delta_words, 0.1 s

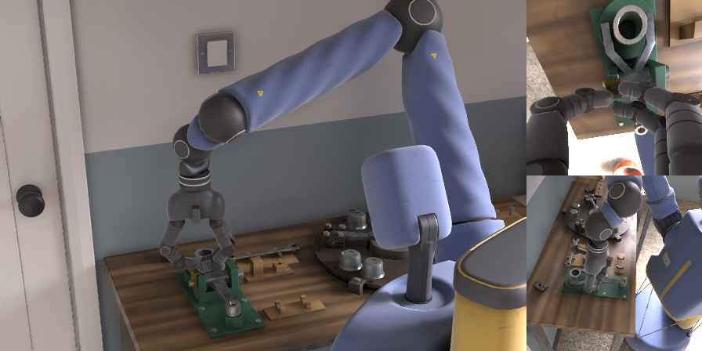R -136 796 1447, 0 100 0, 100 0 9, 2, tips 0 -13 159, 15 15 161, -15 8 158. Camera 877, 0 38 92, 100 1 0

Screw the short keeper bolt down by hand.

R left 3 down 1 cw 24 close 2t500504497i500494497m500500500
